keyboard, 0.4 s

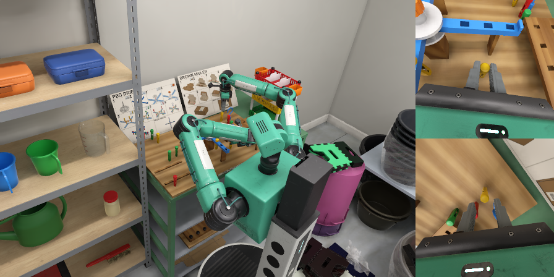R 170 1045 1740, 0 100 0, -5 0 100, 34. L 215 1077 1450, -32 65 69, 91 0 42, 17. Base. Camera 1166, 4 60 80, 100 -7 0

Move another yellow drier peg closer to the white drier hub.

L> f2 x17
